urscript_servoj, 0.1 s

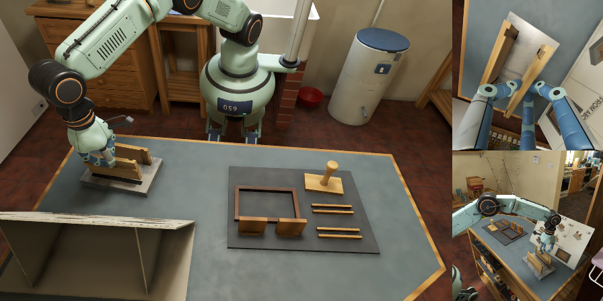R joints 30 45 59 5 74 -26, 514 -310 108, -9 4 -99, 99 -11 -10, 6, tips 0 -19 147, 6 4 146, -5 4 147. Torso joints 234. Base. Camera 944 25 655, -68 -4 -73, -9 100 3
servoj([0.5315, 0.7768, 1.0335, 0.0803, 1.2894, -0.4466])
rq_move(245)
set_thumb([0.000, -0.019, 0.147])
set_index([0.006, 0.004, 0.146])
set_middle([-0.005, 0.004, 0.147])
set_torso([0.234])
set_base([0.000, 0.000, 0.0000])

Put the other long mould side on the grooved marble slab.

servoj([0.5296, 0.7878, 1.0268, 0.0812, 1.2853, -0.4364])
rq_move(249)
set_thumb([0.000, -0.005, 0.140])
set_index([-0.008, -0.005, 0.136])
set_middle([0.011, -0.007, 0.135])
